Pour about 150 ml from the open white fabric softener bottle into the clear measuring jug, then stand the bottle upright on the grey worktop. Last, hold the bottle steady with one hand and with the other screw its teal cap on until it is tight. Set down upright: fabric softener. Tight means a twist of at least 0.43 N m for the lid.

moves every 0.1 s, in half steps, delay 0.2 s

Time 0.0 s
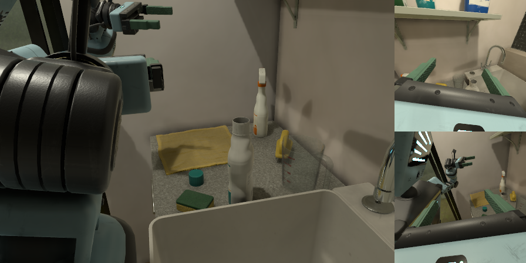C525 R466519340482507598598502518110e453586269 L476511453598507480479522405110e404567509

hold
R506504503 L504506499500502500500
R515512509500504500500 L509516497502506502500
R531528520498508500500 L519534495501514504500
R545542530496510501500 L530552493503522507500
R560554539496512501500 L539572489503528509500
R571562545496516499500 L543584485504532511500
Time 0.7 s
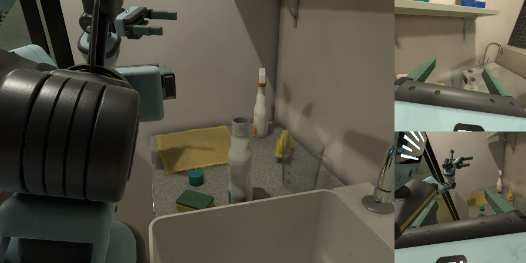C525 R470523343485508599599502515110e452588270 L478516452596510473471523407110e405572507

R577568548496518499500 L544590483504536511500
R577570548494518501500 L544590483504536511500
R579570549494518501500 L543590485504536511500
R577568548496518499500 L543590485506536511500
R577570548496518501500e500520536 L543592485506536511500e518526477
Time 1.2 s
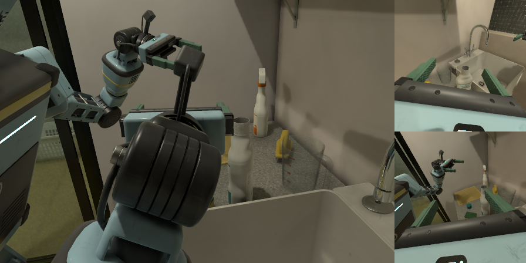C525 R490540355500512599600503500110e451594275 L490539448581520445441521422110e406591499

R579570549494518501500e501516539 L541590485506536511500e529522475
R579568549494520499500e503512539 L541590485504536511500
R577568548496520499500 L541590487504536511500
R577570548496518501500 L541588487506536511500
R579570547494518501500 L539588487506536511500
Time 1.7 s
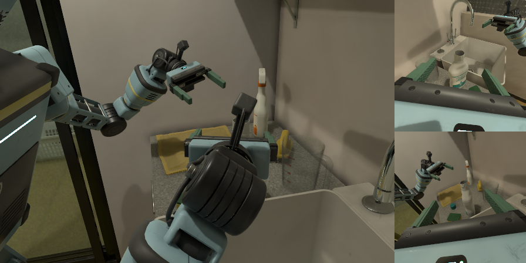C525 R511559369516516597599502483110e451599285 L502563444555530422416516448110e412597493

R577566546496518499500 L539588487504534511500
R577566546496518499500 L539588489504534511500
R575566544496518501500 L538586491506534511500
R574562542496518501500 L538584493506534509500
R572560541496518499500 L534578492506532509500
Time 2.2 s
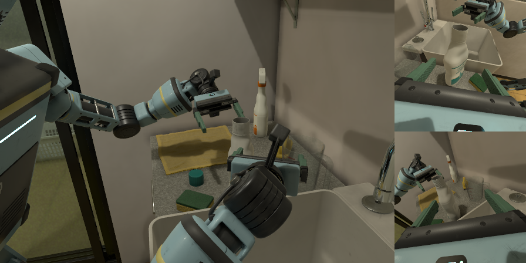C525 R532578382531521593595502468110e453599297 L513587441522538410402508480110e427596485

R570556541496518499500 L528566493504526509500
R568556539496516501500 L523556496505522507500
R563552536496514501500 L516542499503516505500
R556544530496514499500 L511526498503510505500
R540532524498512500500 L504514499
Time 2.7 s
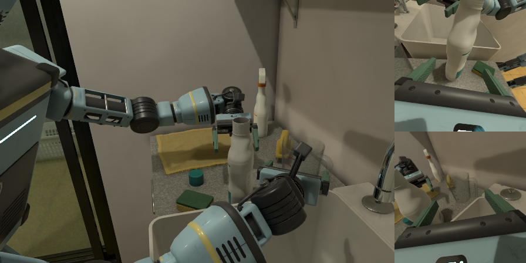C525 R551595394544524587589501455110e457592312 L521605439495542409400501507110e448586472

R526518515498508500500 L502504500
R513508504
hold
hold
L500500500
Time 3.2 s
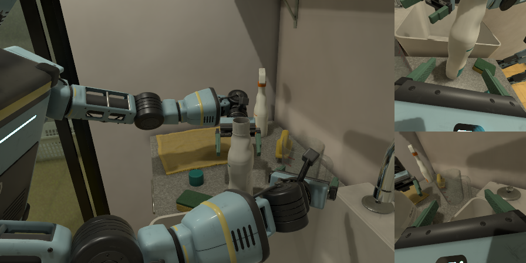C525 R559601398550526583586500449110e460582323 L522608439491542410400500510110e453581468

L499502494500502500500
L499506484500504500500
R500500500 L497510469500508500500
L496514457500512500500
L493518446500516500500
L495520440500516500500
